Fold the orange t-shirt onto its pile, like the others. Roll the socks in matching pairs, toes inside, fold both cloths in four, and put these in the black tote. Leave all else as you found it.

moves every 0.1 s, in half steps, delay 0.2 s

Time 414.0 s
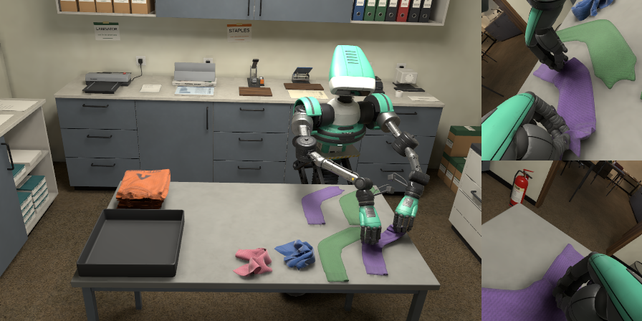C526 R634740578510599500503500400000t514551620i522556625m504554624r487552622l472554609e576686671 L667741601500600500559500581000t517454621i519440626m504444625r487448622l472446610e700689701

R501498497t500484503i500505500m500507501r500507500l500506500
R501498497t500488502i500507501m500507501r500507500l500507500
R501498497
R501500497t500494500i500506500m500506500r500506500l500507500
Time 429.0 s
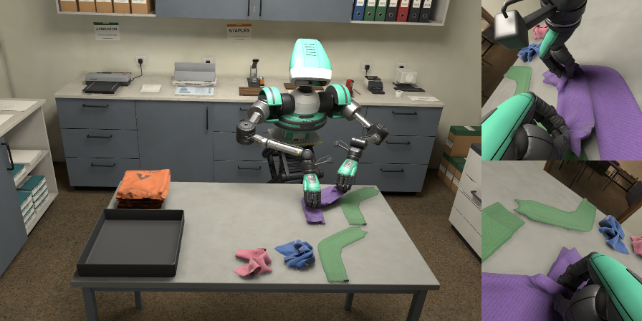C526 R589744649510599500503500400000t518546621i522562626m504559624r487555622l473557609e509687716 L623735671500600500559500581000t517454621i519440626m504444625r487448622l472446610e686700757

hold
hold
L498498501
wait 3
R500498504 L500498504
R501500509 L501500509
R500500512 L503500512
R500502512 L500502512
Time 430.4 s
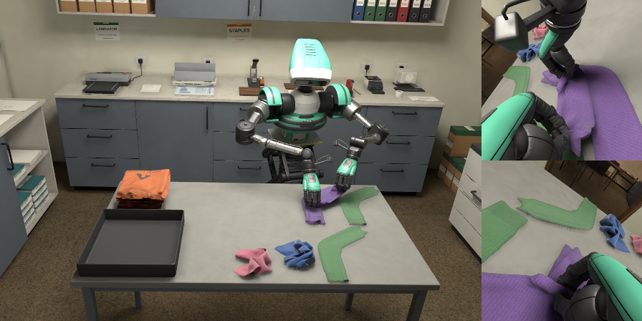C526 R589745651510599500503500400000t518546621i522562626m504559624r487555622l473557609e508687716 L623735674500600500559500581000t517454621i519440626m504444625r487448622l472446610e688701759

R500502500
hold
hold
hold
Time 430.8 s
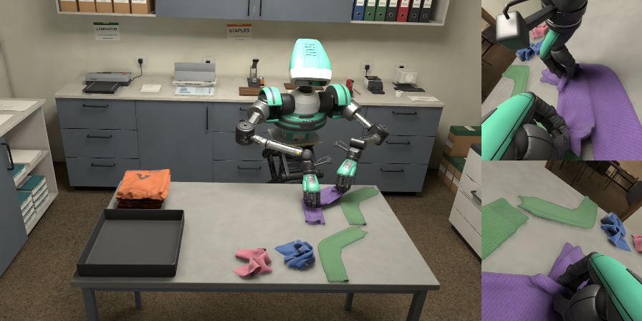C526 R589745651510599500503500400000t518546621i522562626m504559624r487555622l473557609e508688716 L623736674500600500559500581000t517454621i519440626m504444625r487448622l472446610e687701759

R499500503t500516493i498483494m501494498 L499502506
R499500506t499504498i499490497m500497499r500503500l500503500 L499504510
R500500507t498489503i500499499m500503500r500508500l500508500 L498504513
R500498507t498486504m500502501r500507500l500506500 L498502513
R500498507t498480503i500506500m500508501r500509500l500509500 L498502513
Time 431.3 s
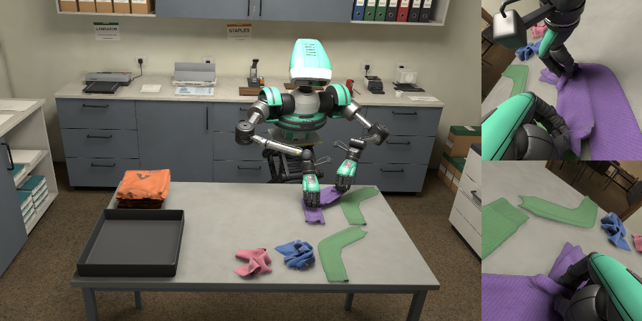C526 R589746652510599500503500400000t517545621i521562626m504559625r487556621l473558609e508688716 L623737675500600500559500581000t517454621i519440626m504444625r487448622l472446610e688701760

R499498506t499490502i500503501m500503501r500503500l500503500 L500502512
R499498506t500492500i500507501m500506500r500506500l500507500 L497504511
R499500506t500499500i500502500m500501500r500502500l500502500 L497504511
R500500507t500495500i500506500m500506500r500506500l500507500 L497504511
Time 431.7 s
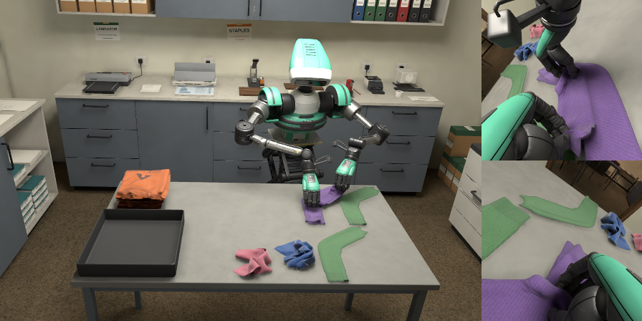C526 R589745653510599500503500400022t515527625i521564626m504565626r487565621l472567610e507688717 L623737677500600500559500581000t517454621i519440626m504444625r487448622l472446610e689702761

Rt500499500i500501500m500501500r500501500l500501500 L500502512
R501498506t500495500i500506500m500506500r500506500l500506500 L500502512
R501498506t500499500i500501500m500501500r500501500l500501500e497492499 L499502510
R500498507t500494500i500506500m500506500r500506500l500506500 L497504511
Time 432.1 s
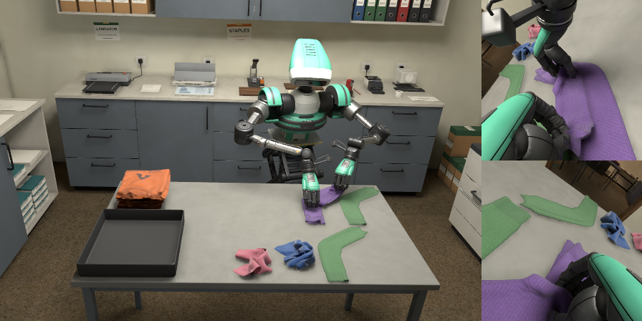C526 R589745654510599500503500400030t515524625i521569626m504569626r487570622l472572610e507688717 L622738680500600500559500581000t517454621i519440626m504444625r487448622l472446610e690703763

R499500506t500499500i500501500m500501500r500501500l500501499 L498504513
R500500507t500494500i500506500m500506500r500506500l500506499 L498502513
R500500507t500499500i500501500m500501500r500501500l500501500 L497502511
R500498507t500494500i500506500m500506500r500506500l500505500 L499504510
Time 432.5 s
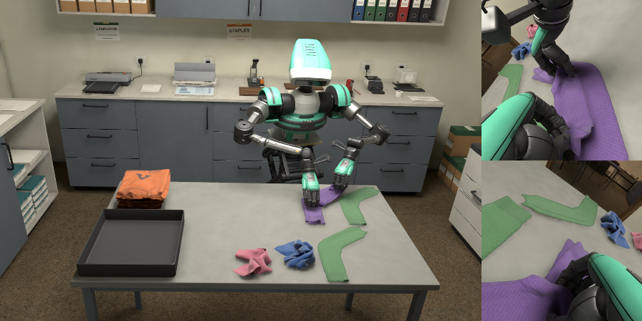C526 R589745656510599500503500400039t515520625i521574626m504574626r487575622l472577609e506687717 L622739682500600500559500581000t517454621i519440626m504444625r487448622l472446610e692703765

Rt500499500i500501500m500501500r500501500l500501500 L500504512
R500498504t500494500i500506500m500506500r500506500l500506500 L500502512
R500500507t500498500i500501500m500501500r500501500l500501500 L499502510
R500500507t500493500i500506500m500506500r500506500l500506500 L497504511
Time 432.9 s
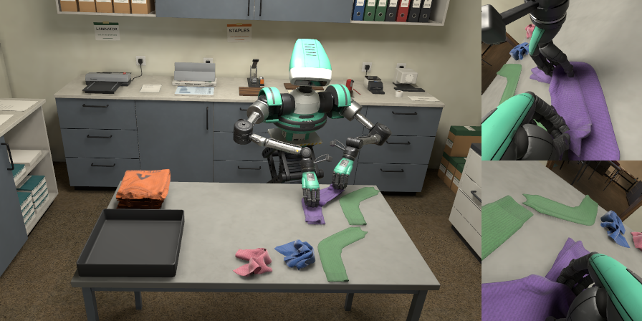C526 R589745657510599500503500400048t515516625i521578626m504579626r487579622l472581609e506687717 L622740685500600500559500581000t517454621i519440626m504444625r487448622l472446610e693704766

R499500506t500493500i500506500m500506500r500506500l501503500 L497504511
L500502507
R499498503l501501500
hold
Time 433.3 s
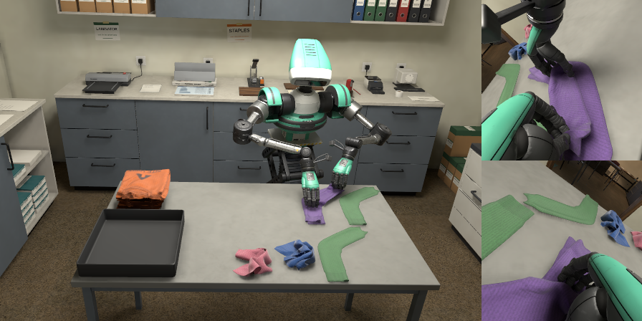C526 R589745658510599500503500400061t515509625i521585626m504585626r487585622l472586609e505687717 L622741686500600500559500581000t517454621i519440626m504444625r487448622l472446610e693704767

Rl500501500
R500500500l500502500
R500502500
R500504500l500501500
R500504500
